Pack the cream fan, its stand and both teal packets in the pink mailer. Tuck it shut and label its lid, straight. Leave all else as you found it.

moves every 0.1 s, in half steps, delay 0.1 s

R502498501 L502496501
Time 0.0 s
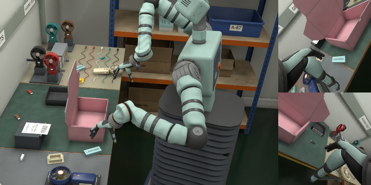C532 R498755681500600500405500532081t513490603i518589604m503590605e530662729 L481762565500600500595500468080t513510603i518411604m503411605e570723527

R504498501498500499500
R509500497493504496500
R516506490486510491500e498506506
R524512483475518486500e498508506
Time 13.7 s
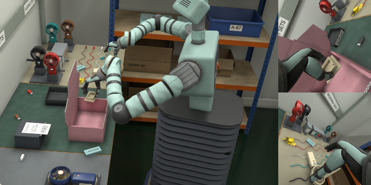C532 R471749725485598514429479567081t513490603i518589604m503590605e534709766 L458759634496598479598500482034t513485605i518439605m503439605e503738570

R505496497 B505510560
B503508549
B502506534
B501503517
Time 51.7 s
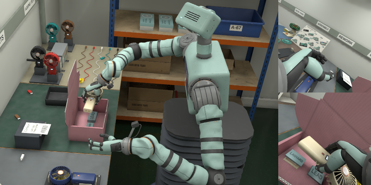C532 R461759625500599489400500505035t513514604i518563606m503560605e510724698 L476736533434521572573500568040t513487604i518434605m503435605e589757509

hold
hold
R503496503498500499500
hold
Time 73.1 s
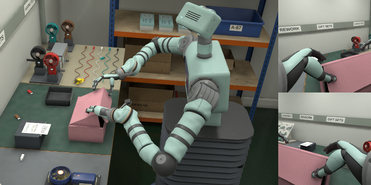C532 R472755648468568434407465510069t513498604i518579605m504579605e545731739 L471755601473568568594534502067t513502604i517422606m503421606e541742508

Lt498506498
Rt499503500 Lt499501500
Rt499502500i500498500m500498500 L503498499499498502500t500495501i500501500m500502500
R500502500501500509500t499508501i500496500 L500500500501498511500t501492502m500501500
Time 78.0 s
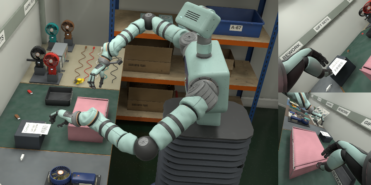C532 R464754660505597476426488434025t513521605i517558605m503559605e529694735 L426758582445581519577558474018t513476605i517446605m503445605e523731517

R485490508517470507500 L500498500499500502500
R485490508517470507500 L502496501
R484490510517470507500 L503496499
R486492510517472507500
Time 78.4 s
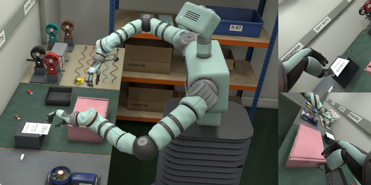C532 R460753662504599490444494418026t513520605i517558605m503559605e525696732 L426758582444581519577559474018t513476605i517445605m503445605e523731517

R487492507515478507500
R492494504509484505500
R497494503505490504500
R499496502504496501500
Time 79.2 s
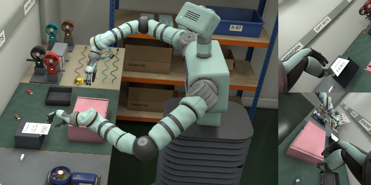C532 R457752664500600500458500409026t513520605i517558605m503559605e523696729 L425758582443580520576560475018t513476605i517445605m503445605e524734518

L500536515528512517500
L500536515528512517500
L501536517528512517500
L499536516528512517500
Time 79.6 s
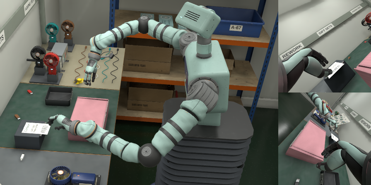C532 R457752664500600500458500409026t513520605i517558605m503559605e523696729 L425766587437564544564575483018t513476605i517445605m503445605e531751528

L496534513524510516500
L492528512520508515500
L484514510512506508500
L475504505
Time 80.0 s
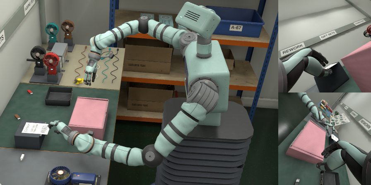C532 R457752664500600500458500409026t513520605i517558605m503559605e523696729 L423772590435551556556582491018t513476605i517445605m503445605e532758541

L470496501
L471496499
L483496501
hold
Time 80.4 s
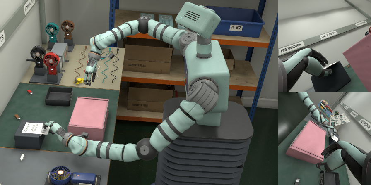C532 R457752664500600500458500409026t513520605i517558605m503559605e523696729 L416773590435550557556582491018t513476605i517445605m503445605e526754546

L503494499
Lt500495499i500502500m500502500
Lt500493499i500504500m500504500
Li500504500m500505500
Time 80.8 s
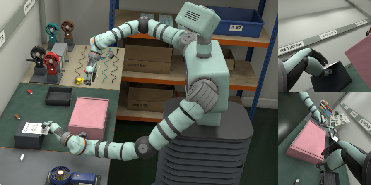C532 R457752664500600500458500409026t513520605i517558605m503559605e523696729 L416773590435550557556582491015t513474605i517446605m503446605e526754545

Lt500496500i500505500m500505500
Lt500497500i500505500m500505500
Lt500497500i500505500m500505500
Lt500499500i500505500m500499500
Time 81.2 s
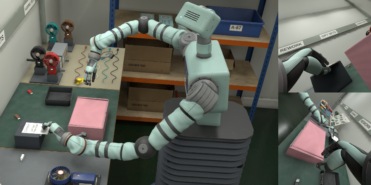C532 R457752664500600500458500409026t513520605i517558605m503559605e523696729 L416772590435550557556582491005t513469604i517452605m503451606e526754545

Lt500501500i500505500m500500499
Lt500499500i500503500m500502499
Lt500495498i500502498m500504499
Lt500493498i500502498
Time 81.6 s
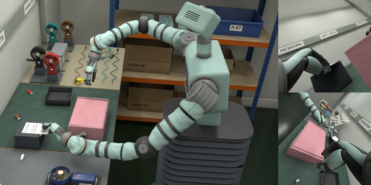C532 R457752664500600500458500409026t513520605i517558605m503559605e523696729 L416773590435550557556582491003t513469605i517456605m503451605e526754545

hold
Lm500504498
Lt500495498i500504499m500505498
Lt500494498
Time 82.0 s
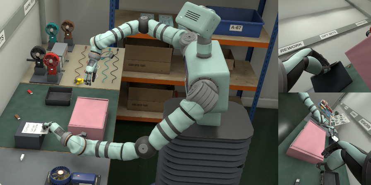C532 R457752664500600500458500409026t513520605i517558605m503559605e523696729 L416772590435550557556583491001t513467604i518455605m503451606e526754545

L503494499
L503468499504500501500
R503496499 L503440499505500504500
L503426499505500504500t501496499m501501500
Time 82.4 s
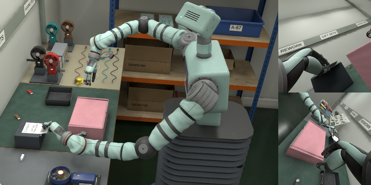C532 R457752664500600500458500409026t513520605i517558605m503559605e523696729 L416768590434549557555583492000t512466604i518456605m503454605e526754543

L505422497505500504500t501498500
L511426504505500504500
L519438512m500501500
L545460529503500503500t501496499
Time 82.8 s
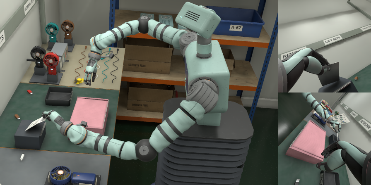C532 R457752664500600500458500409026t513520605i517558605m503559605e523696729 L417753591433546559553584495000t513466604i518456605m504454605e526752536

L572478546503502503500i499504498m500502499
L587488557503502503500t501495498
L590492560t501494498
L590494560503502503500i500505498
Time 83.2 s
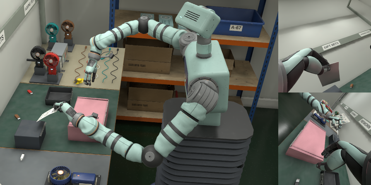C532 R457752664500600500458500409026t513520605i517558605m503559605e523696729 L435749603433544560552585496000t513465604i517456604m504454605e537761537

L590494560
L590494560e547534523
L588494559501502503500e547532525
L581494555503504503500
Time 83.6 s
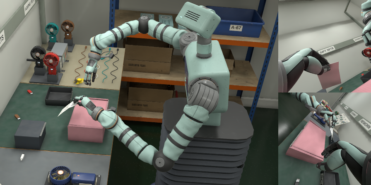C532 R457752664500600500458500409026t513520605i517558605m503559605e523697729 L452748615432542560551586497000t513465604i518457604m504454605e549769542

L569494547
L549494532
L530496518
L515498507t502496499i499504499
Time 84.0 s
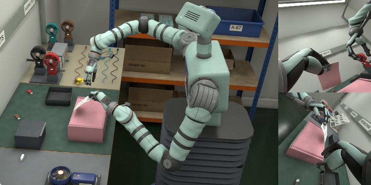C532 R457752664500600500458500409026t513520605i517558605m503559605e523697729 L465747624433541562550586497000t513465604i518457604m504454605e556773547

Lt502497499i500503499m500501500
hold
hold
R496500478 L502506501506494500500
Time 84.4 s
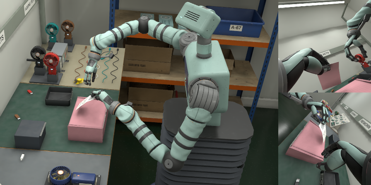C532 R457752664500600500458500409026t513520605i517558605m503559605e523697729 L466747624433541562550586497000t513466604i518457605m504454605e556773547

R490502457 L502514501513488500500
R487504450 L502518501515486500500
R487504450e472502462 L502518501513486500500
R487504441e470500455 L502518501508490500500
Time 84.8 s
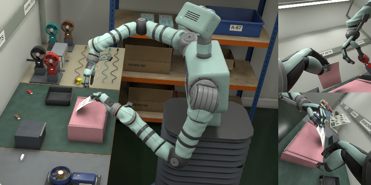C532 R455753655501600500458500409026t513520605i517558605m503559605e517697722 L466751625428536560550586509000t513466604i518457605m504454605e568777562

R486504433 L504518499
R486506418 L511522497
R489510408 L518526497
R494522420 L518530497
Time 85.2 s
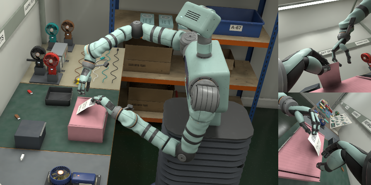C532 R451755639501600500458500409026t513520605i517558605m503559605e510699709 L467756625426534558549586513000t513466604i518457605m504454605e575777569

R500534441 L518530497
R502542461 L515526498
R504542474 L510520501
R504536487e497520484 L506510500
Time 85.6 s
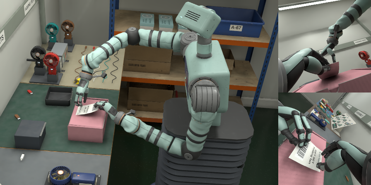C532 R451763628501600500458500409026t513520605i517558605m503559605e507705701 L470763624426534558549586513000t513466604i518457605m504454605e580777572

R503526497e499512491 Lt501497499i499502499
R502512501 Lt500499500i500501500m500501500
Lt500501500i500499500m500499500
Lt500501500i500499500m500498500
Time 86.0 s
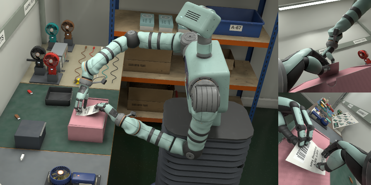C532 R451768626500600500458500409026t513520605i517558605m503559605e507706700 L470764624426534558549586513000t513466604i518456605m504454605e580776573

Lt500502500i500498500m500497500
Lt500503500i500497500m500497500
Lt500507500i500493500m500494500
Lt500509500i500492500m500494500
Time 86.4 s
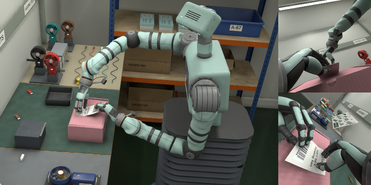C532 R451768626500600500458500409026t513520605i517558605m503559605e507706700 L470764624426534558549586513006t512470604i518453605m504450605e580776573

Lt501509500i500493501
R502502501 Lt501508500
Ri501501501
Li500499500
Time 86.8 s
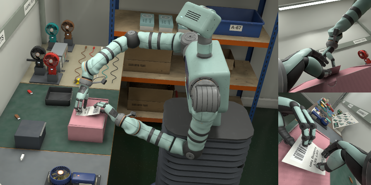C532 R451768626500600500458500409026t513520605i517558605m503559605e507706700 L470764624426534558549586512020t512479604i518446605m504446605e580777573

Lt502501500
Rt499501500
Lt503499501
Rt499498500i500504500m500502500 L504498499
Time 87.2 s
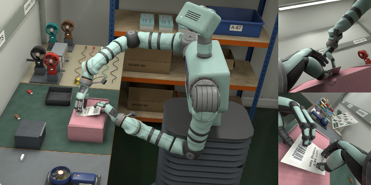C532 R451768626500600500458500409026t513520605i518558606m503559605e507706700 L470764624426534558549586512021t513479604i518446605m504445605e580777573

Ri500505500 L513496500t503498501
Rt499497500i500505500m500502500 L520496498t500497500
Rt499497500i500505500m500502500 L524496497
R504502501t499496500 L525496495498500499500t498498500
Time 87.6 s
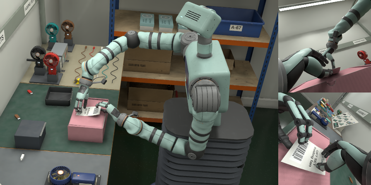C532 R451768626500600500458500409029t513519604i518561605m503560605e507706700 L475763624426534558550586512019t514477605i518446605m504445605e584776572

R513502500 L517486486485502500500
R521502500 L507480477471504499500t499499500
R523502499t500497500m500501501 L505476472465506499500
R526504498t501500500i500501500 L503476470465506499500
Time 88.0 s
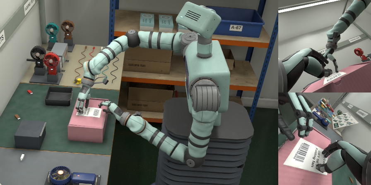C532 R454768626500600500458500409034t512516604i518564605m503561605e507705702 L476760619428547551550586492018t513476605i518446605m504445605e576777552

R527504500t501507499i500496500m500499500 L504476468463506499500
R527504500t502513498i500492499m500497499 L503476465463506497500t500502500i500498500m500498500
R527504500t503518496i500488498m500494499 L499474451469504490500t500508500i500492500m500492500
R527504500t502513497i500491498 L491472434474500481500t500513500i500487500m500487500
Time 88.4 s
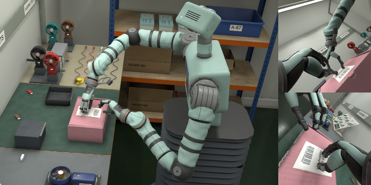C532 R459768626500600500458500409019t513527602i518558604m503559604e508703704 L477756611432560542553580472022t512478605i518443605m504443605e561768528

R527502502t500490502i500503501m500503501 L486472418479498474500t500517500i500483500m500483500
R527502502t499486503i500508502 L483472407482498469500t500518500i500482500m500482500
R525502500i500510502m501507502 L483470402483496467500t500515500i500486500m500486500
R525502500t500494501m501505502 L481470402482496469500
